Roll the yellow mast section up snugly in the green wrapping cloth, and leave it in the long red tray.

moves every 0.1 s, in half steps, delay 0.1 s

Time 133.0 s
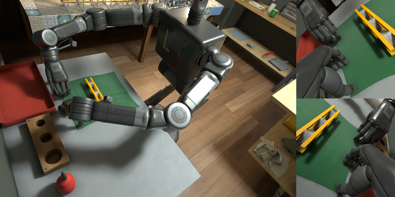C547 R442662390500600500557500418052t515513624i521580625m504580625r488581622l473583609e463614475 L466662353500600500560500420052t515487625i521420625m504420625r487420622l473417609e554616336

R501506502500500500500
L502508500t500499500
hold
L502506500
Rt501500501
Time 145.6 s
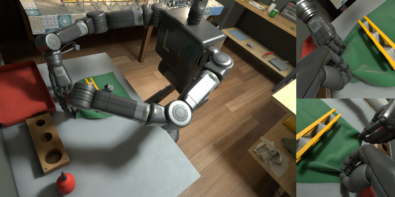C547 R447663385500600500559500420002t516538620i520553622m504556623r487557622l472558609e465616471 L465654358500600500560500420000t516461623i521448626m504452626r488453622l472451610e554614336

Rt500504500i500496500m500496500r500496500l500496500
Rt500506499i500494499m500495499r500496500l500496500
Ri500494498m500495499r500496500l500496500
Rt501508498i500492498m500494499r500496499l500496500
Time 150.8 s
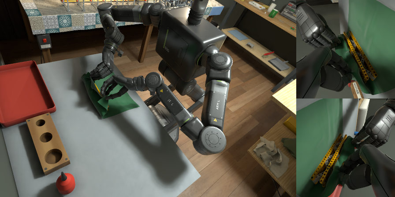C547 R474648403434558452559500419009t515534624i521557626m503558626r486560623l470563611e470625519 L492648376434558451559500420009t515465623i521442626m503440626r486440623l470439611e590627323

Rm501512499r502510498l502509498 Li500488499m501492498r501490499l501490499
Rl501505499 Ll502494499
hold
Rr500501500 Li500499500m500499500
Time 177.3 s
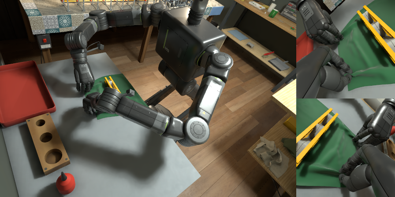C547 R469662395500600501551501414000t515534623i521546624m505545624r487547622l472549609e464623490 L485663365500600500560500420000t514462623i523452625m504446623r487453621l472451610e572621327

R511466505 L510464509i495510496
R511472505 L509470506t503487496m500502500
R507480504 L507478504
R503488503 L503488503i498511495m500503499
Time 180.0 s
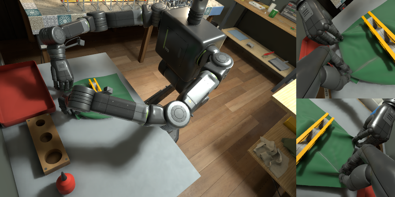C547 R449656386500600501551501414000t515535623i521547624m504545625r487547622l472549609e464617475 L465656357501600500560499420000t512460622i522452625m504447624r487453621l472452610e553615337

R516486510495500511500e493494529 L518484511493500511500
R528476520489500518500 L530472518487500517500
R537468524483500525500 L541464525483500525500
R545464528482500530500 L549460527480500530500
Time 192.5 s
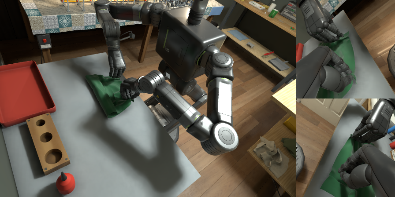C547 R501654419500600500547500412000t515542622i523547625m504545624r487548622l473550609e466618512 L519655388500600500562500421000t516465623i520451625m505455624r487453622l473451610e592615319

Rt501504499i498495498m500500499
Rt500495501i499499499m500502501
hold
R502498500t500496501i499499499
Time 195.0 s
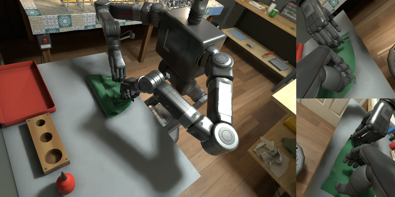C547 R501653420500600499549500413052t515513624i521580625m504580625r487581621l472583609e466618513 L519654388500600500562500421000t516464623i521451625m505455624r487453622l473451610e592615319

R505486520500496500500
R505486520500494500500
R504488517500494500500
R503490513
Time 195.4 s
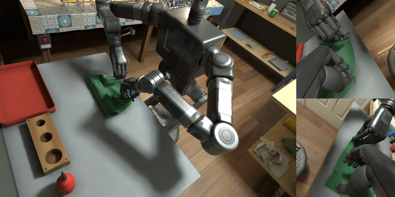C547 R502651424500600500552500414052t515513624i521580625m504580625r487581621l472583609e466616517 L519654388500600500562500421000t516464623i521451625m505455624r487453622l473451610e592615319

hold
R501496502
hold
hold
hold
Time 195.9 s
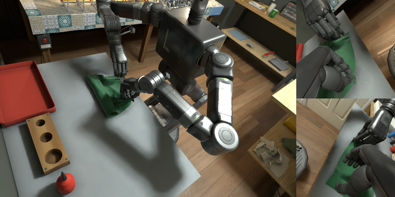C547 R502650425500600500552500415052t515513624i521580625m504580625r487581621l472583609e467616517 L519654388500600500562500421000t516464623i521451625m505455624r487453622l473451610e592615319

R502506499
R503518495500502500500
R505530489500504500500
R504536484500504500500
R506536485500504500500
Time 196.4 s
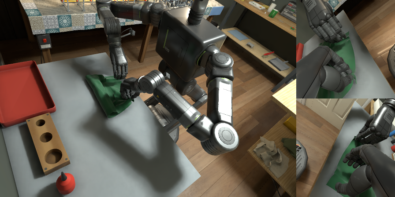C547 R502655423500600500550500414052t515513624i521580625m504580625r487581621l472583609e467619516 L519654388500600500562500421000t516464623i521451625m505455624r487453622l473451610e592615319

R505530489500504500500
R503520495
R502510499
R502506500
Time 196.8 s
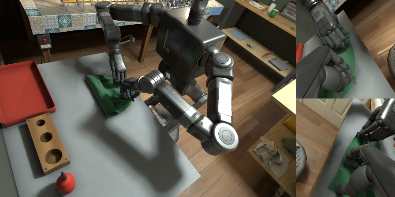C547 R503661421500600500549500413052t515513624i521580625m504580625r487581621l472583609e467622514 L519654388500600500562500421000t516464623i521451625m505455624r487453622l473451610e592615319

R502504500
R500504502
R500504502
R502504500
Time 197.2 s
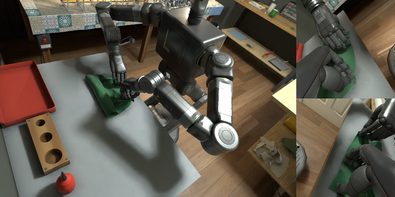C547 R503662421500600500549500413052t515513624i521580625m504580625r487581621l472583609e468622515 L519654388500600500562500421000t516464623i521451625m505455624r487453622l473451610e592615319

R502504500
R502506500
hold
R501504502
Ri500501500
hold
Rm501501500
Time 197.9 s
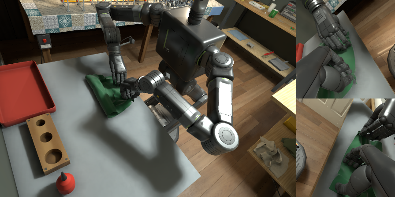C547 R503663421500600500549500413052t515513624i521580625m504580625r487581621l472582609e468622515 L519654388500600500562500421000t516464623i521451625m505455624r487453622l473451610e592615319

Rt500502500i500499500m501499500r500499500l500498500
R502504500t500506500i500495500m500495500r500495500l500494500
R502504499502500500500
R504504499i500495500m500495500r500495500l500494500
R505504497t500501500i500495500m500495500r500495500l500494500
Rt500499500i500495500m500495500r500495500l500494500
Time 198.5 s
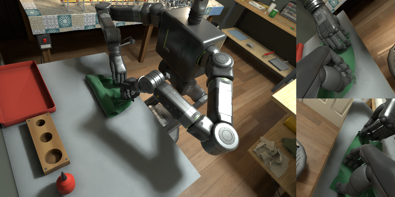C547 R503663420500600500549500413047t515514624i521576625m504577625r487575621l472576609e467622514 L519654388500600500562500421000t516464623i521451625m505455624r487453622l473451610e592615319

R502504499i500495500m500495500r500495500l500495500
R502504499i500495500m500495500r500495500l500495500
R502504499i500495500m500495500r500495500l500495500
Ri500495500m500495500r500495500l500495500
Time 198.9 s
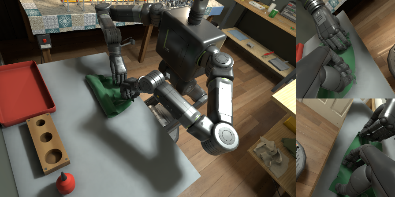C547 R503662419500600500549500413046t515511624i521572626m504572625r487569621l472569609e467623513 L519654388500600500562500421000t516464623i521451625m505455624r487453622l473451610e592615319

R502504500i500494500m500495500r500495500l500495500
R502504500i500494500m500495500r500495500l500495500
R502504500i500493500m500494500r500495500l500495500
R502504500i500492499m500494499r500495500l500495500
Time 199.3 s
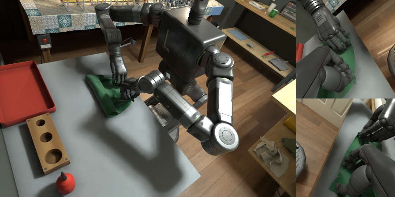C547 R504662418500600500549500413040t515512624i521567626m504568626r487562621l472561609e467623512 L519654387500600500562500421000t516464623i521451625m505455624r487453622l473451610e592615319

R502504500i500492499m500494499r500495500l500495500
R502506500i500491499m500494500r500495500l501495500
R502504500i500497499r500495500l501495500
Rm500495500r500495500l500495500
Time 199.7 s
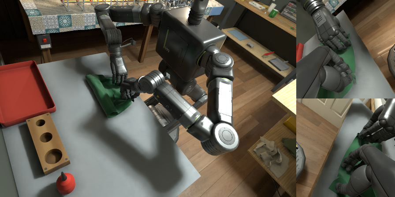C547 R504662417500600500549500413034t515513624i521564626m504560626r487555622l473555609e467623511 L519654387500600500562500421000t516464623i521451625m505455624r487453622l473451610e592615319

R501504502m500495500r500495500l500495500
R502504500m500494500r500495500l500495500
Ri500499500m500494500r500495500
Rt500509500i500499500m500499499r500504500l500504500
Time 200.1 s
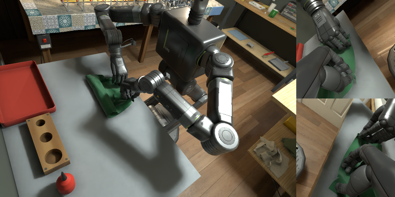C547 R505662417500600500549500413032t515513624i521563625m504557626r487550622l472550609e467624510 L519654387500600500562500421000t516464623i521451625m505455624r487453622l473451610e592615319

Rt501517499i500495499m500497498r500505500l500507500
Rt502523496i499491497m500495497r500504500l500505500 L500498502
Rt502525495i499488497m500493498r500499500l500501500
R502504500m500494499r500497500l500498500
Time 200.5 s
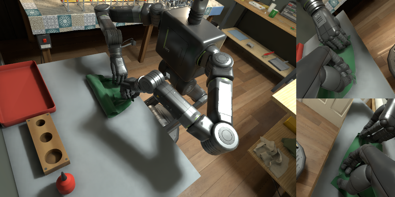C547 R504663418500600500549501413011t515528623i521556624m504553624r487553622l472555609e467623510 L519654388500600500562500421000t516464623i521451625m505455624r487453622l473451610e592615319

Rt501510498i500494499m501495500r500496500l500497500
Rt500507498i500494498m501495499r500496500l500496500
Rt500508498i500493499r500496500l500496500
R501498502t500509497i500493498m500495498
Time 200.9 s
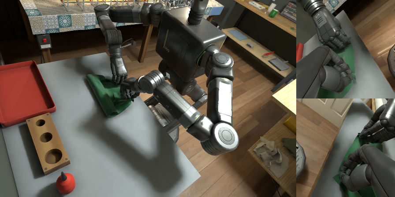C547 R504663417500600500549500413000t516537622i521552624m505548624r487548622l472551609e467624510 L519654388500600500562500421000t516464623i521451625m505455624r487453622l473451610e592615319

R500496502t500510497i500492498m500494499
R500494500t500511497
R498484500i499492498m500495499
R495474497t500513496i499491497
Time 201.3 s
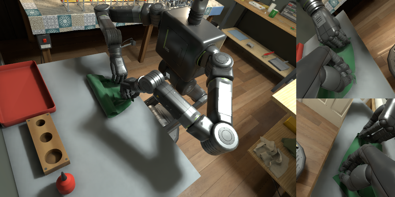C547 R504662417500600501549500413000t517537622i521551625m504546625r487547622l472549609e467623510 L519654388500600500562500421000t516464623i521451625m505455624r487453622l473451610e592615319

R493468494i499490497
R493468494
R495472497t500514495
R497480497i498490496
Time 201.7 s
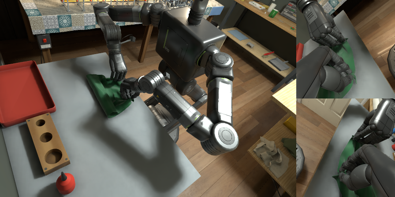C547 R502655416500600501549500413000t516537623i522550625m504545625r487547622l472549609e465620508 L519654388500600500562500421000t516464623i521451625m505455624r487453622l473451610e592615319

R500488498
hold
hold
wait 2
R496492501501500496500 L498490500503500497500
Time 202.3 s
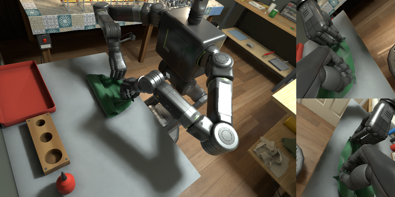C547 R502654416500600501549500413000t516537623i520550625m504545625r487547622l472549609e465620508 L519654388500600500562500421000t516464623i521451625m505455624r487453622l473451610e592615319

R489480501504500491500 L493480496506500491500
R478466498508500484500 L484464492512500485500
R470454495512500478500 L474454487518500480500
R460448486515500473500 L464448480519500476500
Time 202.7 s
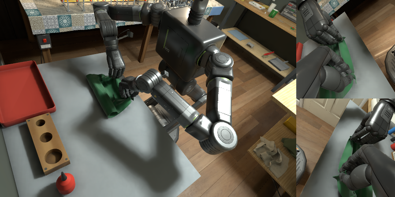C547 R500650416507600504549500413000t516537623i520550625m504545625r487547622l472549609e464618507 L517650387506600505562500421000t516464623i521450625m505455624r487453622l473451610e589614320

R452450477516500471500 L457450475521500474500
R447458472516500469500 L450458471521500474500
R444468467516500471500 L444468467521500474500
R443482465515500475500 L442480467519500476500
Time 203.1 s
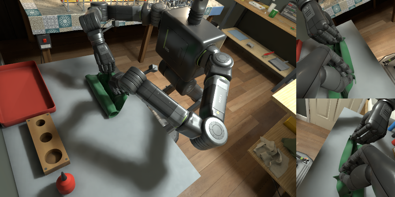C547 R491641412527595515549500413000t516537623i520550625m504545625r487547622l472549609e463616499 L509641382524595520562500421000t516464623i521450625m505455624r487453622l473451610e579612322

R445494465514500479500 L445494465516500479500
R444506467510500486500e500494442 L445506465510500486500e444494527
R444516467504500493500e503494449 L445516465504500493500
R450528471e505500456 L450528471
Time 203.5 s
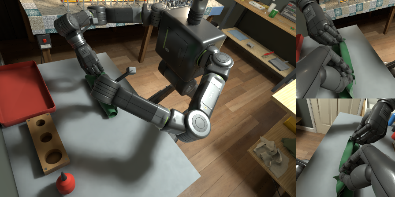C547 R477639403543587524549500413000t516537623i520550625m504545625r487547622l472549609e462615483 L495639374539587531562500421000t516464623i521450625m505455624r487453622l473451610e563611329

R457536475e506504458 L457536475
R466540479 L466540479
R475542483 L475542483
R486542490 L486542490
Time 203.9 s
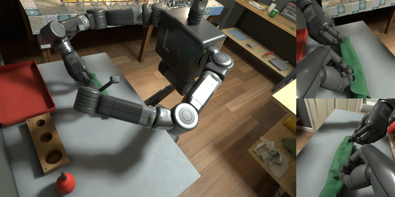C547 R468647398544587524549499413000t516537623i520550625m504545625r487547622l472549609e464616476 L486647368540586531562500421000t516464623i521450625m505455624r487453622l473451610e556613334

R493536496 L493536496
R498526500 L496526499
R500514500 L500516500
R502506500
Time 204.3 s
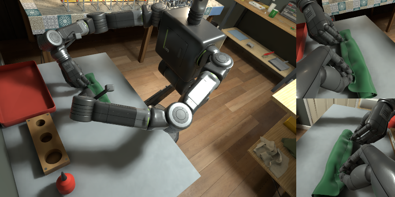C547 R466654397543587524549500413000t516537623i520550625m504545625r487547622l472549609e465619474 L484654367539587531562500421000t516464623i521450625m505455624r487453622l473451610e555616336

hold
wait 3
R501498502r500501500 Li499508497l499500500
R500498502t500503499i501502500m500508501r499510502l497509503 L502498499t500494498i500501499m499495501r500494501l498495501
Rt499482503i501525503m500525503r498528503l499521503 Lt499507501i500486501m499484502r499483501l497483501
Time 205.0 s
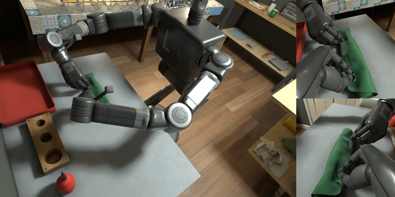C547 R466655397543587524549500413000t516537623i520550625m504545625r487547622l472549609e465619474 L484655367539587531562500421000t516464623i521450625m505455624r487453622l473451610e555616336

R500496502t499468502i501535501m500541501r500537500l500537499 L500496498t499515502i500478501m499472503r499475500l499478500
R500496502t499468501i500533499m501532500r501531498l502531497 L500496498t499517502i500481501m500480501r500479500l501479499
R498496501t500481499i500519497m501516498r502517497l502520497 Li500487500m500487499r501489499l502488499
Rm500509498r501508498l502507498 L502496499m500495499r501496499l502494499
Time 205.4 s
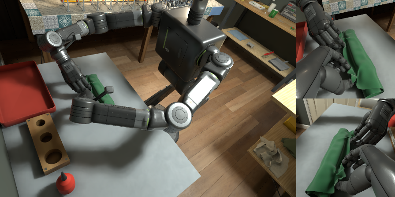C547 R466655397543587524549500413062t515508625i521585626m504584627r487586623l471587610e465619474 L484655366539587531562500421033t515478625i521430626m504430626r487427622l471427610e555616336

R500496502m500505499l501503499 L500496498
Rr500502500 Lm500498500
R500496502m500501500l500503499 L500498498
R495494503499500506500 L501494494497504505500
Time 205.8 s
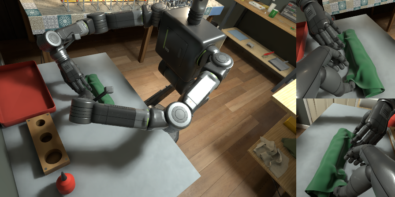C547 R465655397543587524549500413071t515503624i521590625m504590625r487591621l472591609e465619474 L484655366539587531562500421040t515481625i521426626m504426626r487425621l473424609e554616336

R491490504495498513500 L501490490493508513500
R485476509488502522500 L500478484484508521500
R482464512484508531500 L503464478479504528500
R488452515483520535500e486474573 L512450476476494531500e556472457
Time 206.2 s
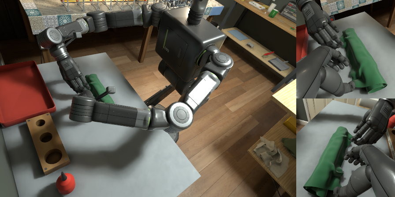C547 R462652398533593518548500412072t515503624i521590625m504590625r487591622l473592608e463616481 L483652363531593522558500419040t515481625i521426626m504425626r487425621l473423609e558613333

R498450514483530535500 L522446477478484531500e572472450
R513460507487542528500 L534454473483482525500
R523474498491552518500 L543464468488484515500
R532488489493558511500 L551476463492488508500
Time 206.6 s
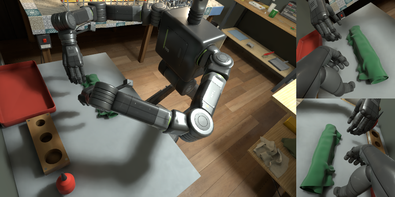C547 R461644399514599504529500404072t515503624i521590625m504590625r487591622l473592608e461612493 L487643358511599510565500424040t515481625i521426626m504425626r487425621l473423609e570609325

R539496485494560507500 L555482462495490505500
R541498486497560505500 L557486461497492503500
R541500486499560504500 L559484461497494503500
R541500484499562506500 L559484463497494503500
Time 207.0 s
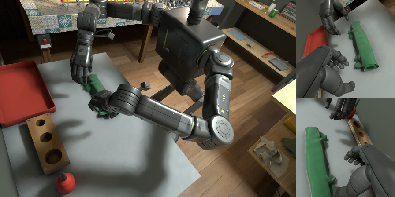C547 R468643396507600496486497401072t515503624i521590625m504590625r487591622l473592608e462611499 L497639349506600506571500429040t515481625i521426626m504425626r487425621l473423609e585607320

R541498484499562506500 L557482463497492503500e567486488
R539496483498562508500 L557484463497492503500
R539498485500562508500 L555484462495492503500
R539500485500560506500 L554484464495494503500
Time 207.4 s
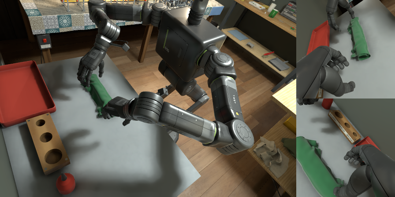C547 R476643393500600493444494417072t515503624i521590625m504590625r487591622l473592608e461611490 L510636341502600504575501433040t515481625i521426626m504425626r487425621l473423609e599605317

R535498486500554506500 L550486467495494503500
R525500490503540505500 L537488476
R516500494503526503500e510494451 L524492487498498501500
R506500500502514500500 L509494496500498500500
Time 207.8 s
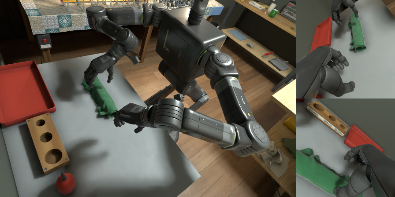C547 R483643389493600494418491444072t515503624i521590625m504590625r487591622l473592608e464612472 L520634333500600501578501437040t515481625i521426626m504425626r487425621l473423609e611604317

hold
hold
hold
L501498502
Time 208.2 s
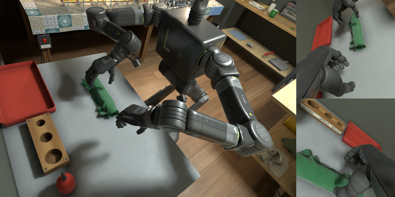C547 R484643389493600495415491449072t515503624i521590625m504590625r487591622l473592608e464611469 L521633333500600501578501438040t515481625i521426626m504425626r487425621l473423609e612604317

hold
L501498504
R499498504
hold
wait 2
